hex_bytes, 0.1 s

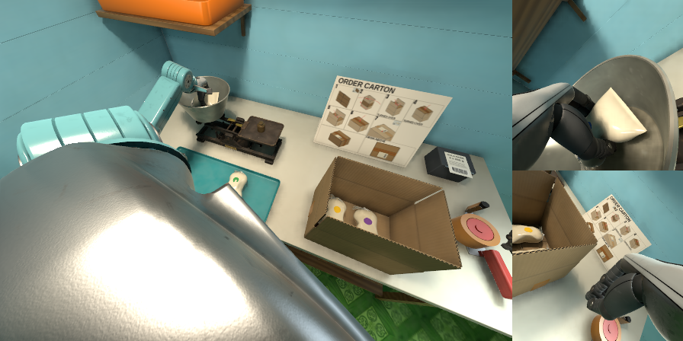R 562 401 70, 0 100 0, -4 0 100, 0, tips 13 39 123, 22 48 125, 4 50 125. L -217 444 660, 1 98 17, -4 17 -98, 39, tips 15 -18 125, 20 -71 126, 4 -71 126. Base. Head 49 56. Camera 641, 0 83 56, 100 0 0

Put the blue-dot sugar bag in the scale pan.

800800800800800800FFF80080080080080080080080080080081A884800800800C017F5814808800800800800800800800800800800800
